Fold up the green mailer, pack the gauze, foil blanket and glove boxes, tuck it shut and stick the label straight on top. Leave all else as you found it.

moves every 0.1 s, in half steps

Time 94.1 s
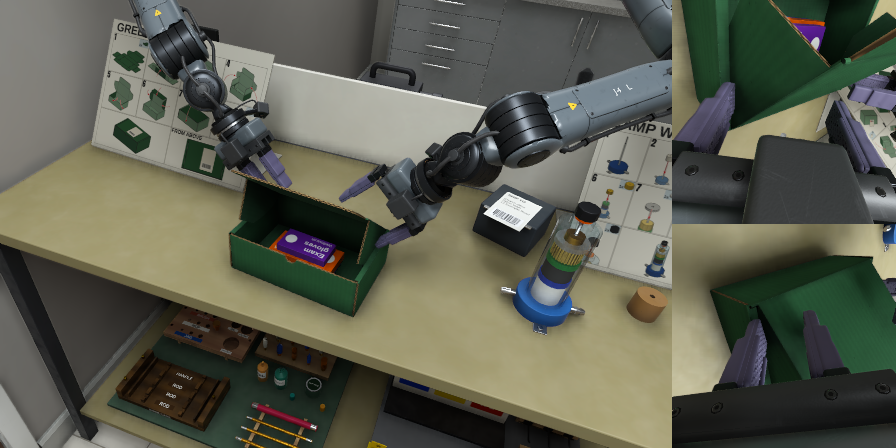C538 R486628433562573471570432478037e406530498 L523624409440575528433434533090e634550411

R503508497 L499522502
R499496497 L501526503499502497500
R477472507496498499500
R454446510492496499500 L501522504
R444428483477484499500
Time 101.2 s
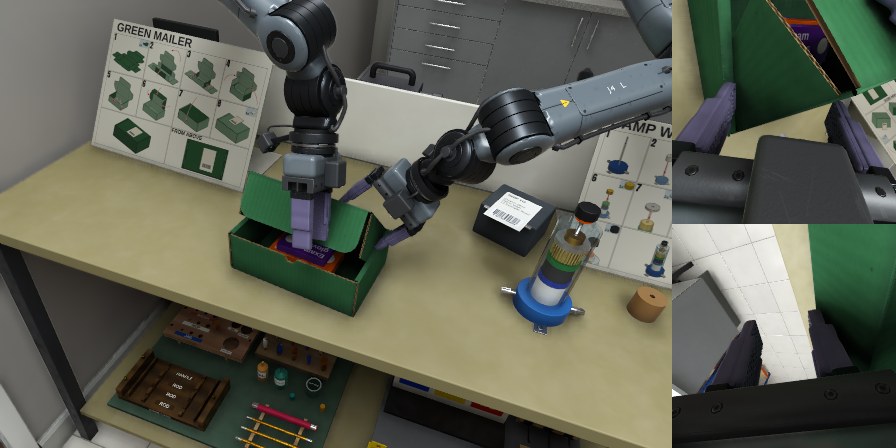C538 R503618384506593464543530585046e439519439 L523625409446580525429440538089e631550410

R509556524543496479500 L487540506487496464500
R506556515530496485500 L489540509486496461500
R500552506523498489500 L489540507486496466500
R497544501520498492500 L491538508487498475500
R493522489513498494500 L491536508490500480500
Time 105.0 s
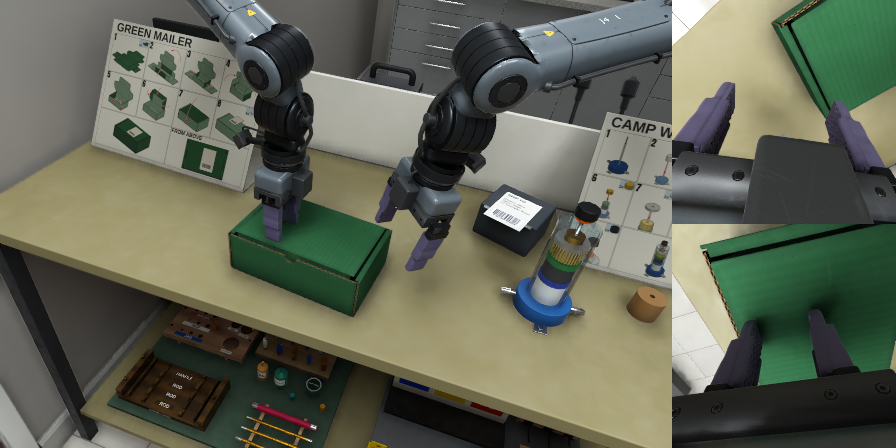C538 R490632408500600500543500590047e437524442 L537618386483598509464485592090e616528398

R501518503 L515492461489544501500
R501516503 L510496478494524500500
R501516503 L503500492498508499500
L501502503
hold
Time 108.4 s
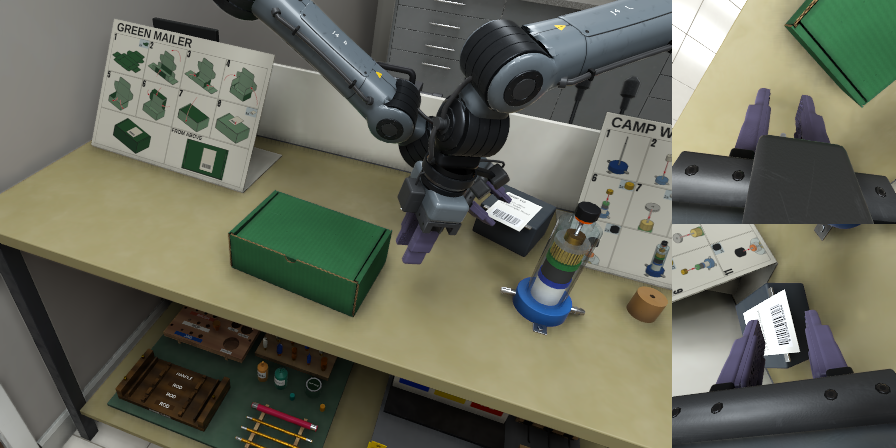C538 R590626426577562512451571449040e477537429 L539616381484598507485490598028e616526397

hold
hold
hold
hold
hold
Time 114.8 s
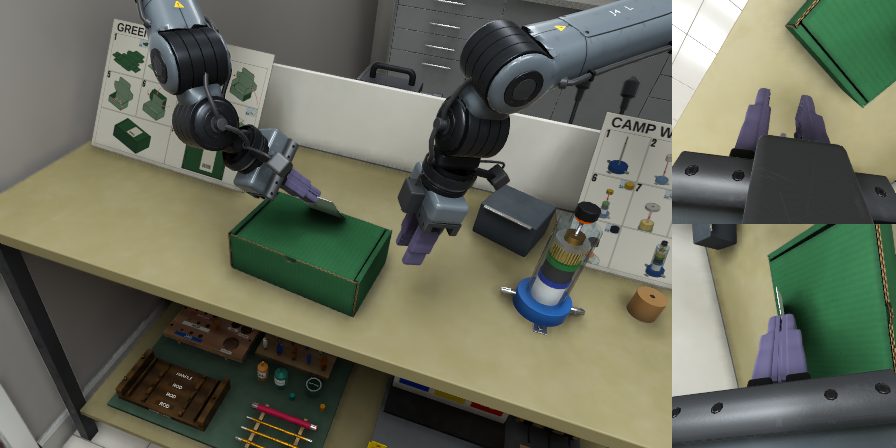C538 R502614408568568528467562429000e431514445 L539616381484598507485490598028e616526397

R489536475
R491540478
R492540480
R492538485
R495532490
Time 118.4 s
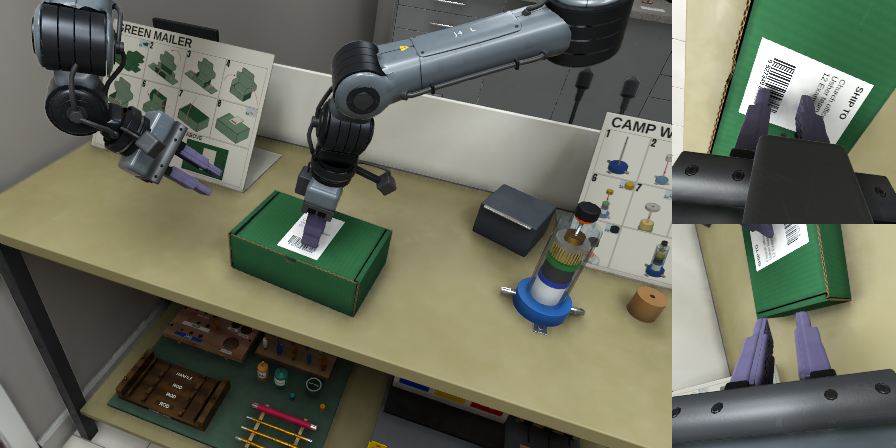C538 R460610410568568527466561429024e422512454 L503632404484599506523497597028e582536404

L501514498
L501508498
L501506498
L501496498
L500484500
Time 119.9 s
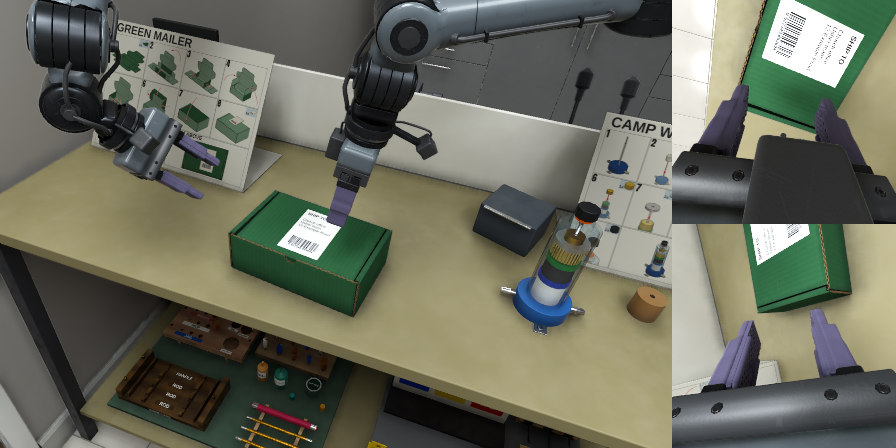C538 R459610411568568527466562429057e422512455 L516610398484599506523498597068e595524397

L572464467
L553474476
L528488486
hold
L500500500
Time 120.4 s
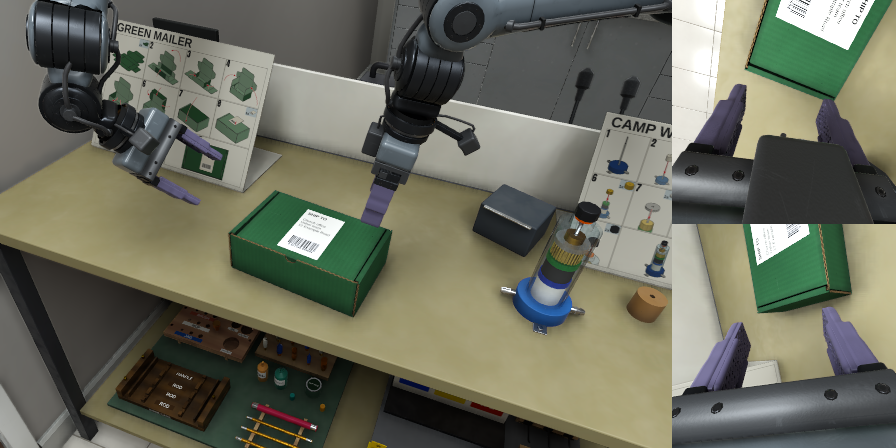C538 R459610411568568527466562429070e422512455 L526605393484598506523498597070e607520396

hold
hold
hold
hold
hold
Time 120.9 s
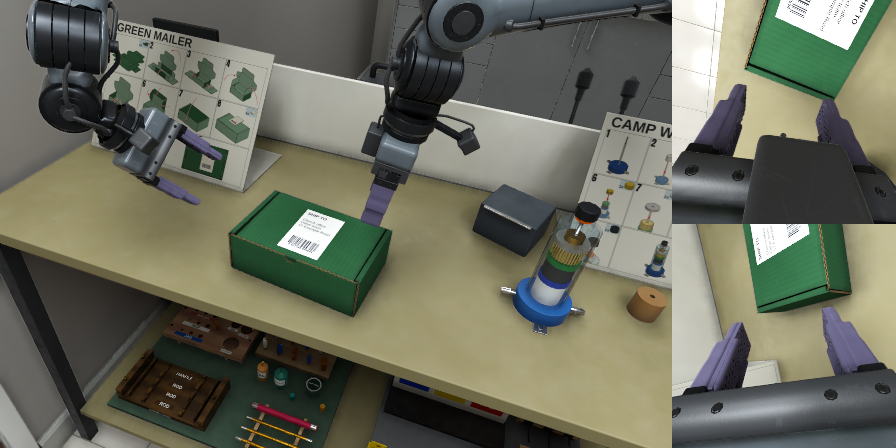C538 R459610411568568527466562429070e422512455 L526605393484599506523498597070e607520396

hold
hold
hold
hold
hold
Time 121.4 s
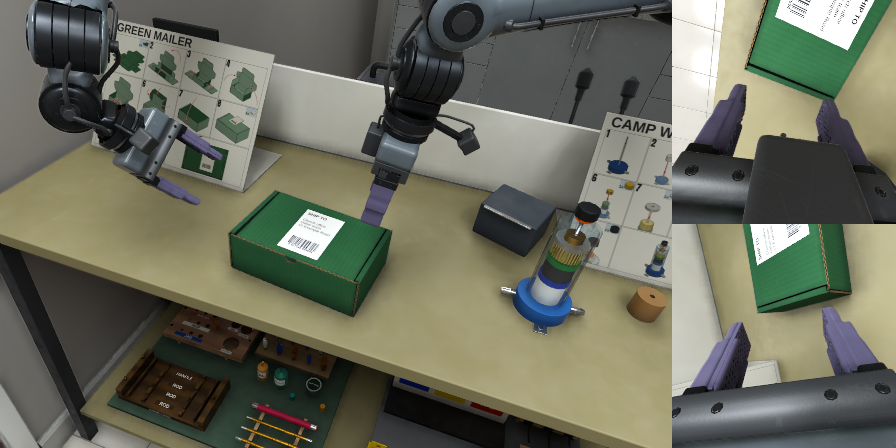C538 R459610411568568527466562429070e422512455 L526605393484599506523498597070e607520396

done
